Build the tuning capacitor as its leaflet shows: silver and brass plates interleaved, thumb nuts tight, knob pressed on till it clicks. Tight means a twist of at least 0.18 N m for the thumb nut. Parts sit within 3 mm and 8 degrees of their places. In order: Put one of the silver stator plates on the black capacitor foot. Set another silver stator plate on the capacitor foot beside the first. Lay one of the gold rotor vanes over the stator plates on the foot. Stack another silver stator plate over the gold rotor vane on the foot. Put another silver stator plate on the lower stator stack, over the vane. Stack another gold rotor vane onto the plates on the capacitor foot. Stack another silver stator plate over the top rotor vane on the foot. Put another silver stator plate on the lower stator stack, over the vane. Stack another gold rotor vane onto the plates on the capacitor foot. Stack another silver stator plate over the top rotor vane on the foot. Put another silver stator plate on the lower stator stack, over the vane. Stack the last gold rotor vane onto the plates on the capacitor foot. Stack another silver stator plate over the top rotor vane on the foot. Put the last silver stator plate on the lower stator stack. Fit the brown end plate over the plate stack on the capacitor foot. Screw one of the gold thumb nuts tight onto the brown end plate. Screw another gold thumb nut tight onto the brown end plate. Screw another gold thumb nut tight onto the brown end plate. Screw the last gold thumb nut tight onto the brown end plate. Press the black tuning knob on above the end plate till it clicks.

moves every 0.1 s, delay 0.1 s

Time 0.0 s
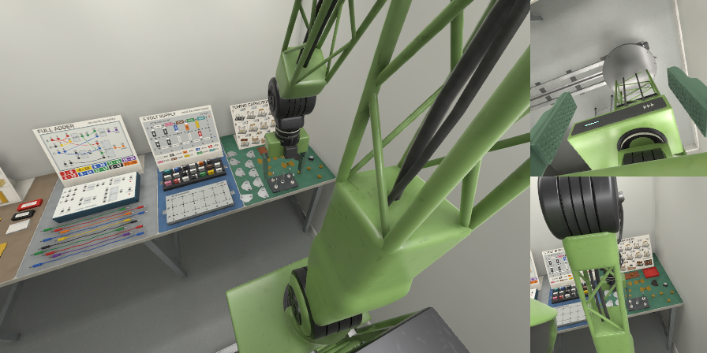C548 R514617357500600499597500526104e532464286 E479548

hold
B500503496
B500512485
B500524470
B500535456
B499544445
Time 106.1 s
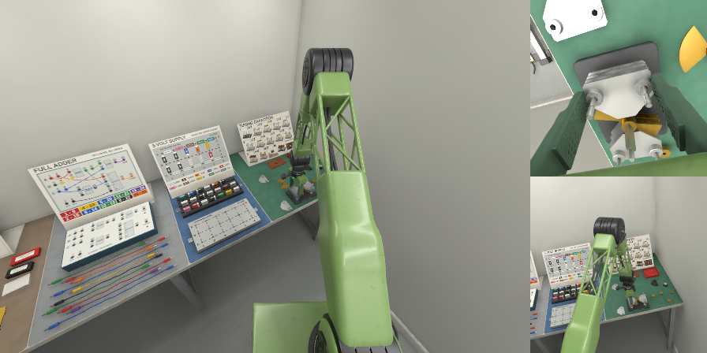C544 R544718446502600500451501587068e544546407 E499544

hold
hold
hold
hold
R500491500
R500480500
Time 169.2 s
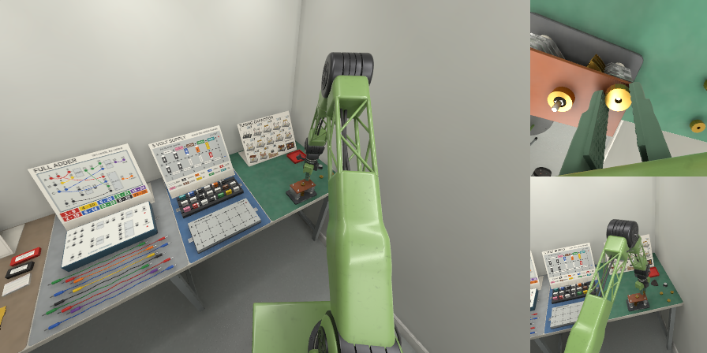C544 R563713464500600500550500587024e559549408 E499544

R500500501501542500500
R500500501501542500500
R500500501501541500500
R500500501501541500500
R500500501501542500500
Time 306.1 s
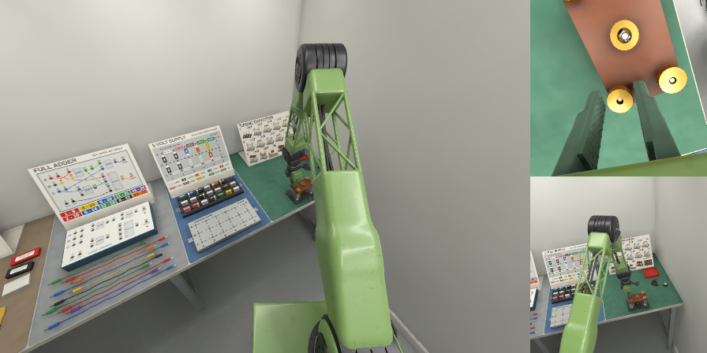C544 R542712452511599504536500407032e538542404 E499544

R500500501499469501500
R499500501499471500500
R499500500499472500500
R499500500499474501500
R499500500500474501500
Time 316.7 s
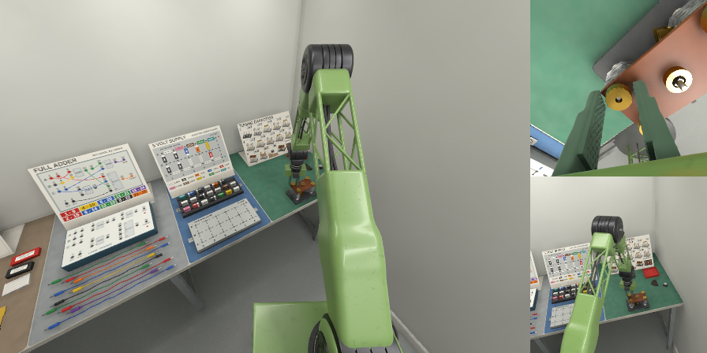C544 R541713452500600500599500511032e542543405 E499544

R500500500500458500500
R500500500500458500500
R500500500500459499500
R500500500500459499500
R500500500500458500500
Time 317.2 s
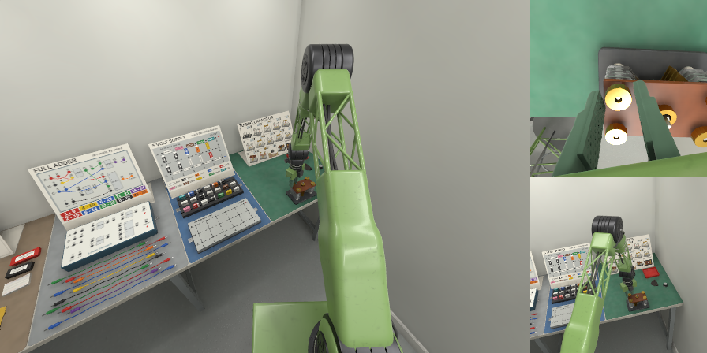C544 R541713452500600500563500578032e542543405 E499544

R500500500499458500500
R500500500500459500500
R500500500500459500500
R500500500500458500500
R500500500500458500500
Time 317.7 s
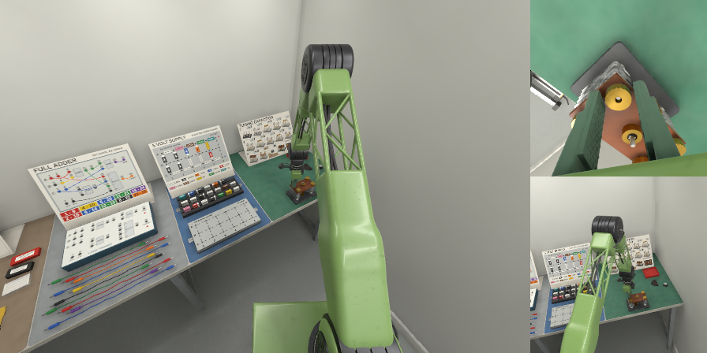C544 R541713452500600500489500599032e542543405 E499544

R500500500500459500500
R500499500500459500500
R500500500500458499500
R500500500500458499500
R500500500500461500500
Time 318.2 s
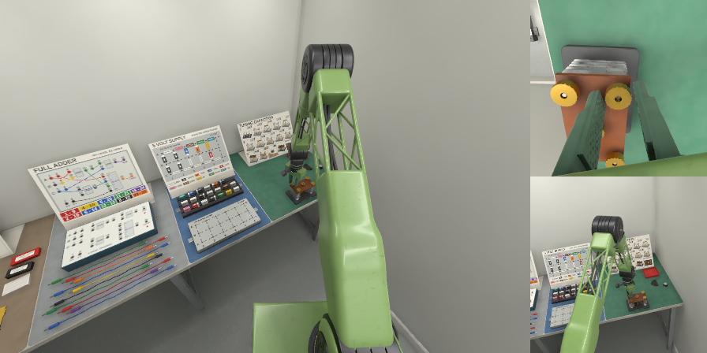C544 R540712452500600500422500563032e542543405 E499544

R500500500500476500500
R500500500500492500500
R500500500
hold
R500500500500500500488
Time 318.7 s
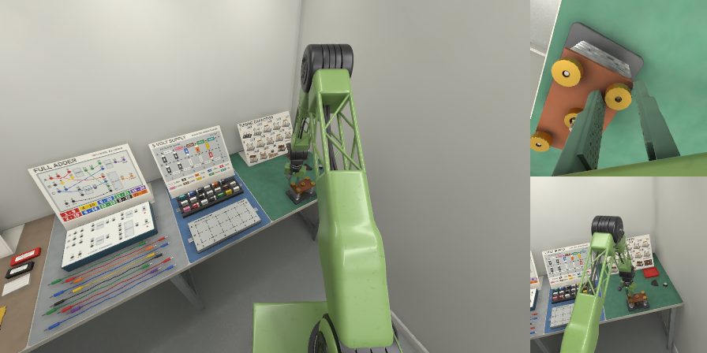C544 R541712452500600500405500530032e542543405 E499544

hold
hold
hold
hold
R500500500500500500493
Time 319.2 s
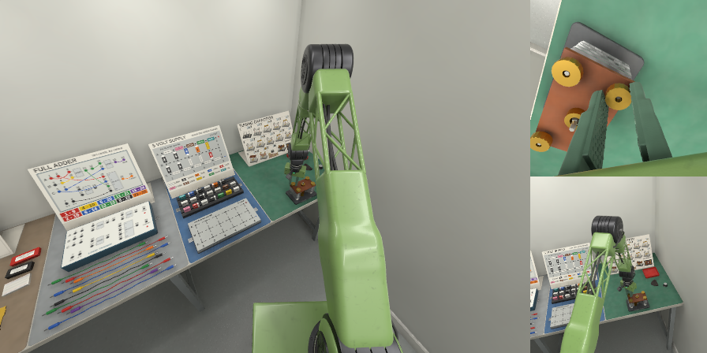C544 R540713452500600500405500530025e542543405 E499544

R500500500500503500504
R500500500500518500500
R500500500500533500500
R500500500500540500500
R500500500500541500500
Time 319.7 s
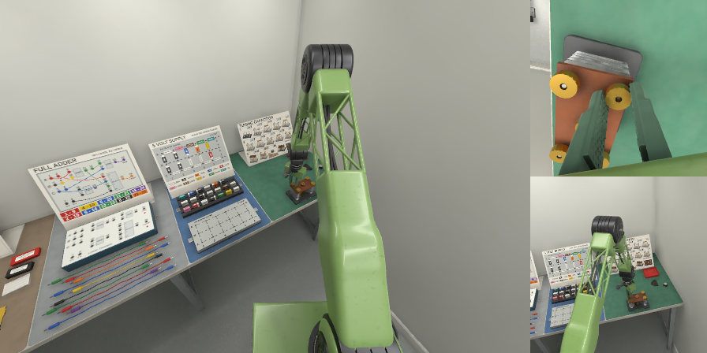C544 R541713452500600500415500553025e542543405 E499544

R500500500500542500500
R500500500500542500500
R500500500501541500500
R500500500501541500500
R500500500500542501500
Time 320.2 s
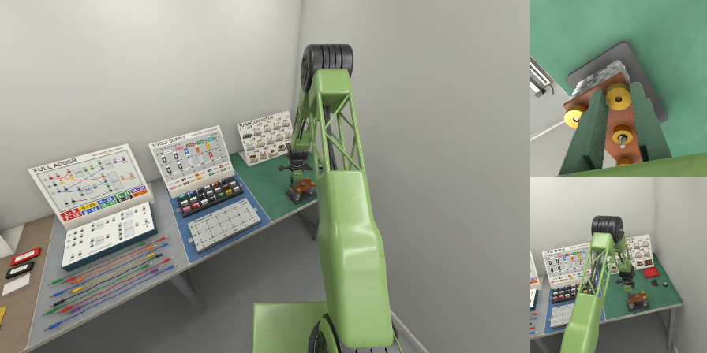C544 R541713452501600500485500599025e542543405 E499544

R500500500500542501500
R500500500500542500500
R500500500500542500500
R500500500500542500500
R500500500500541500500
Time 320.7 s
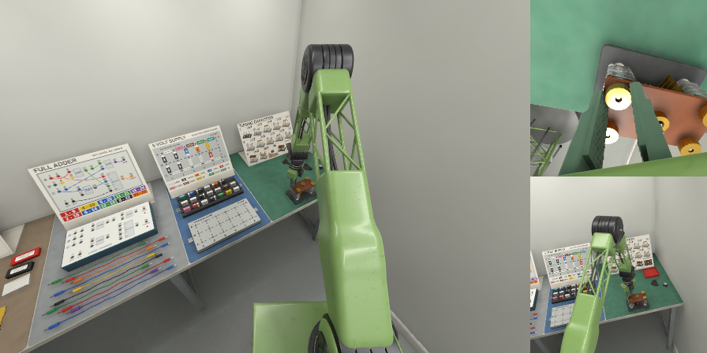C544 R541713452500600500560500580025e542543405 E499544

R500500500500541500500
R500500500500542500500
R500500500500542500500
R500500500500542500500
R500500500500541500500
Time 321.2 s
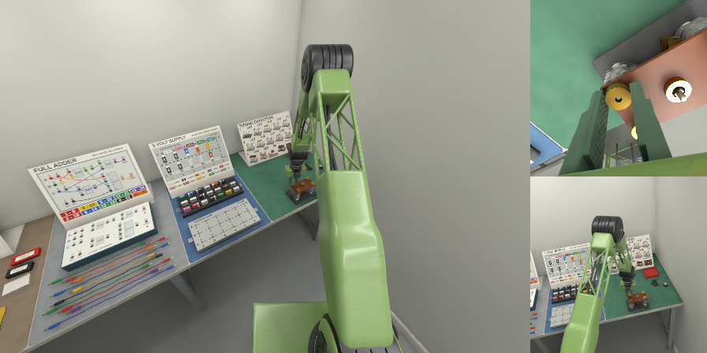C544 R541713452500600500597500522025e542543405 E499544

R500500500500541500500
R500500500500542500500
R500500500500542500500
R500500500500542500500
R500500500500542500500
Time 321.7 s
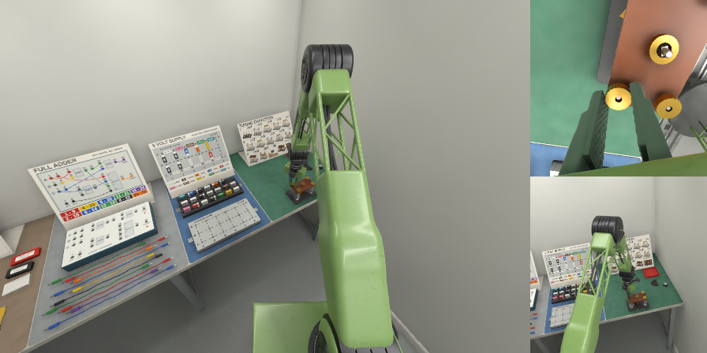C544 R540713452500600500580500440025e542543405 E499544

R500500500501541500500
R500500500501541500500
R500500500500542500500
R500500500500542500500
R500500500500541500500
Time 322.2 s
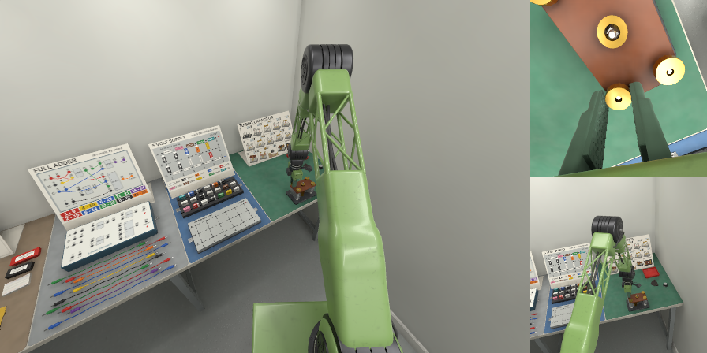C544 R540713452500600500522500403025e542543405 E499544

R500500500500538500500
R500500500500524500500
R500500500500509500500
hold
hold
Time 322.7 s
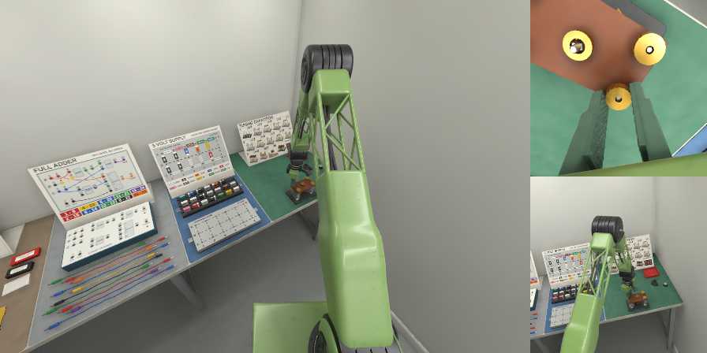C544 R540713452500600500470500405025e542543405 E499544

R500500500501517500500
R500500500501535500500
R500500500500541500500
R500500500500541500500
R500500500500542500500
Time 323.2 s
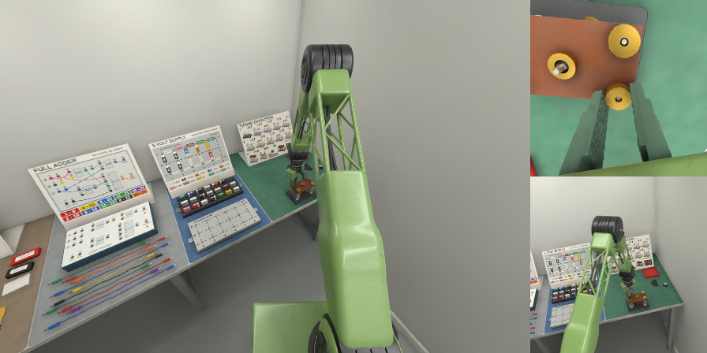C544 R540713452500600500429500430025e542543405 E499544

R500500500500539500500
R500500500500524500500
hold
hold
R500500500500500500500
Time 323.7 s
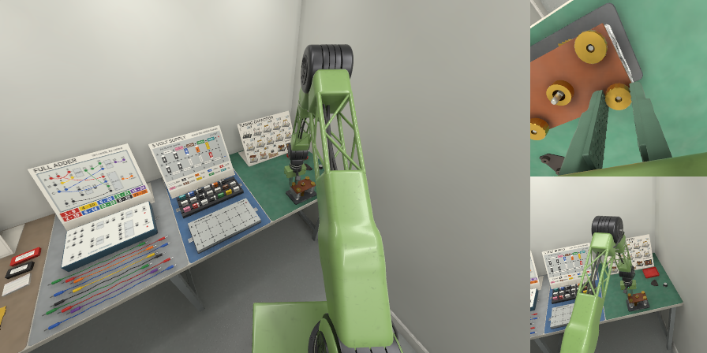C544 R540713452500600500405500468025e542543405 E499544

R500500500500500500510
R500500500500500500507
hold
hold
R500500500500497500500
R500500500500483500500
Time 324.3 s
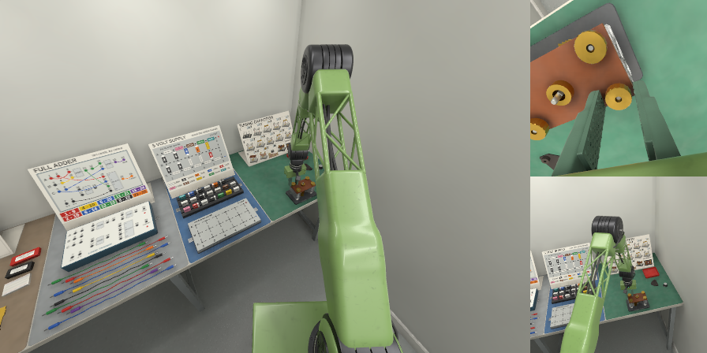C544 R540713452500600500405500468032e542543405 E499544

R500500500500467500500
R500500500500460500500
R500500500500459500500
R500500500500458500500
R500500500500458500500
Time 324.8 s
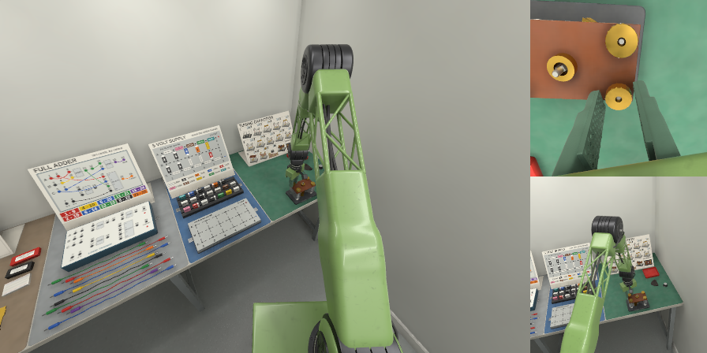C544 R540713452500600500437500422032e542543405 E499544

R500500500500459500500
R500500500500459500500
R500500500500458500500
R500500500500458500500
R500500500500459500500
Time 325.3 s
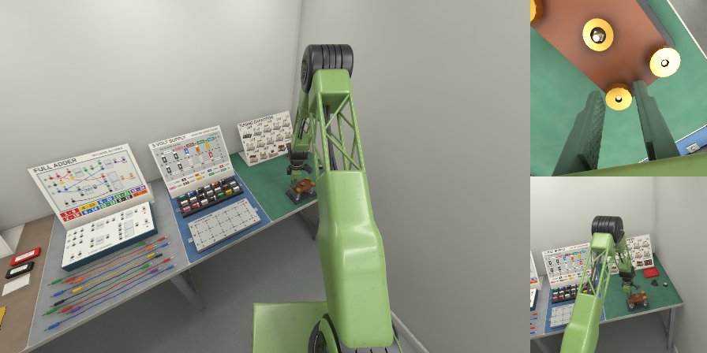C544 R540713452500600500503500400032e542543405 E499544

R500500500500459500500
R500500500500458500500
R500500500500458500500
R500500500500459499500
R500500500500459499500
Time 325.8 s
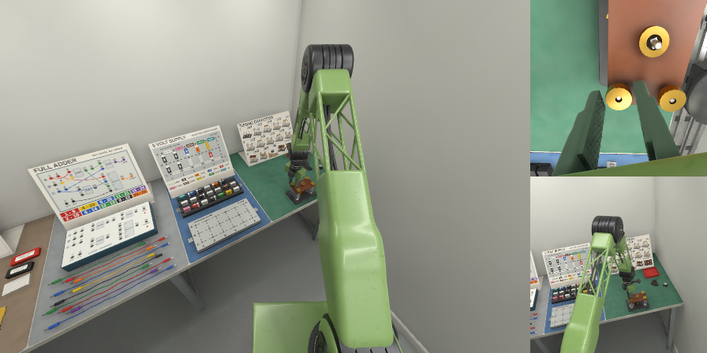C544 R540713452500600500578500438032e542543405 E499544

R500500500500458500500
R501500500499458500500
R500500500499459500500
R499500500500459500500
R500500500500458500500
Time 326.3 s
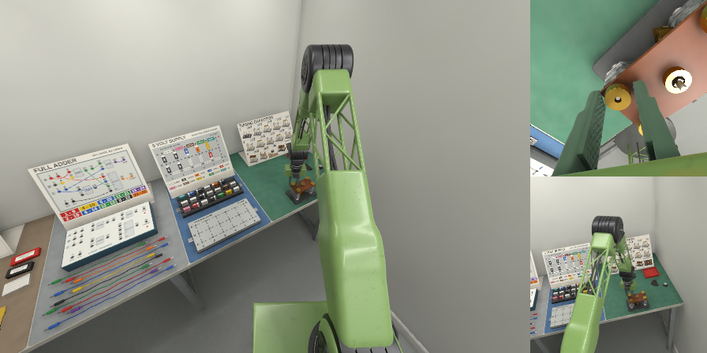C544 R541713452500600500599500511032e542543405 E499544

R501500500500458500500
R500500500500459500500
R500500500500459500500
R500500500500458500500
R500500500500458500500
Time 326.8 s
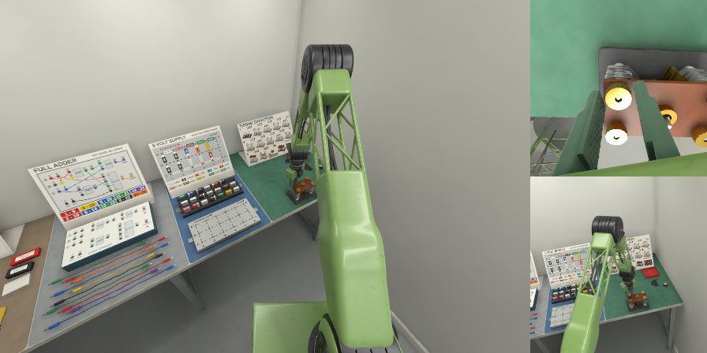C544 R540713452500600500569500573032e542543405 E499544

R500500500500458500500
R500500500500459500500
R500500500500459500500
R500500500500458500500
R500500500500458500500
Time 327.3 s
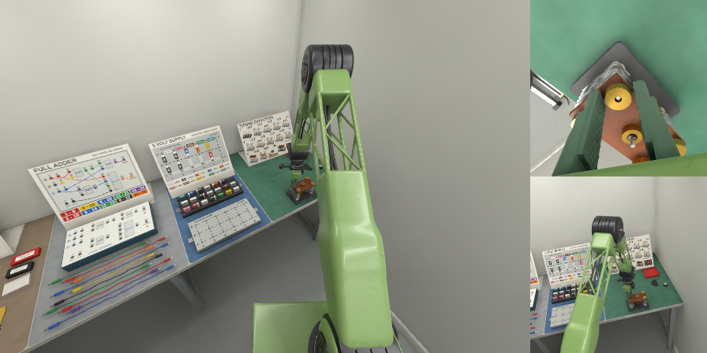C544 R541713452500600500489500599032e542543405 E499544

R500500500500462500500
R500500500500476500500
hold
hold
hold
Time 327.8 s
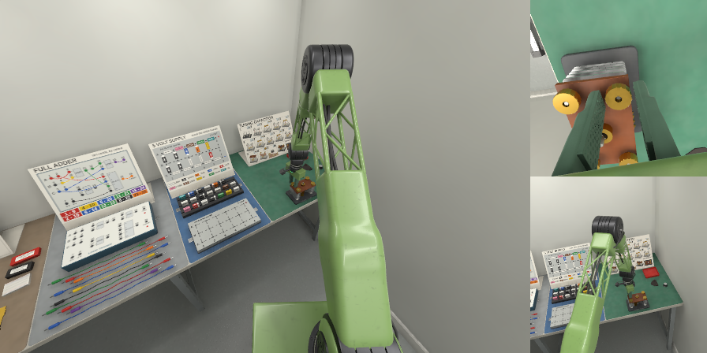C544 R541713452500600499440500580032e542543405 E499544

R500500500501500500488
hold
hold
hold
hold
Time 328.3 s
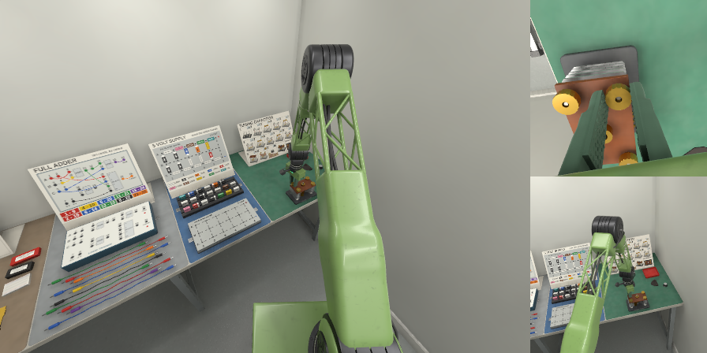C544 R541713452500600500440500580025e542543405 E499544

R500499500500500500493
R500499500500509500504
R500499500500526500500
R500499500500538500500
R500499500500541500500
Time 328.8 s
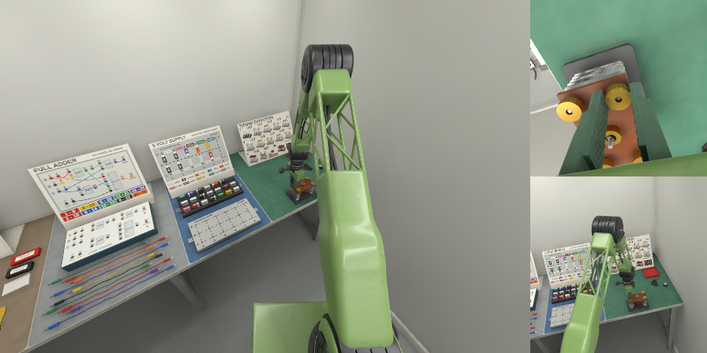C544 R541713452500600500462500593025e542543405 E499544

R500499500500542500500
R500499500500542500500
R500499500500541500500
R500499500500541500500
R500499500500542500500
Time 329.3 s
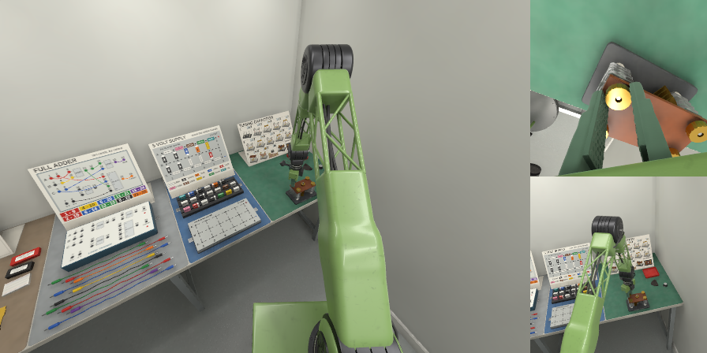C544 R541713452501600500531500595025e542543405 E499544

R500499500500542501500
R500499500500542501500
R500499500500542500500
R500499500500541500500
R500499500500541500500
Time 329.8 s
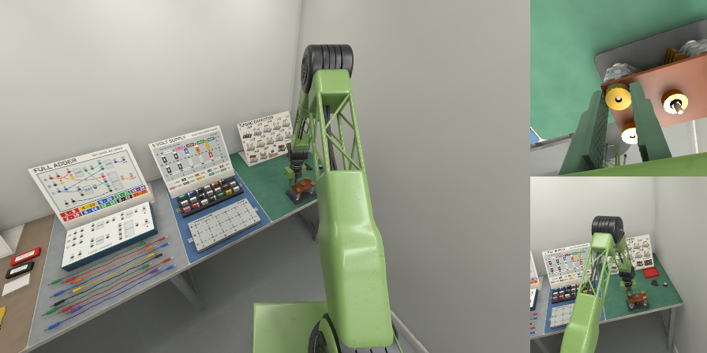C544 R541713452500600500593500537025e542543405 E499544

R500499500500542500500
R500499500500542500500
R500499500500542500500
R500499500500541500500
R500499500500541500500
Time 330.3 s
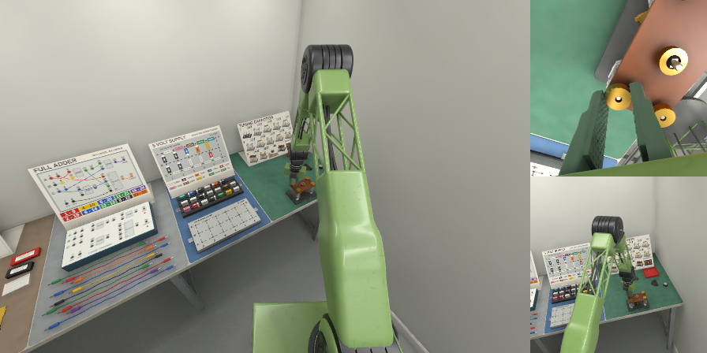C544 R540713452500600500595500468025e542543405 E499544

R500499500501542500500
R500499500501542500500
R500499500500542500500
R500499500500542501500
R500499500500541500500
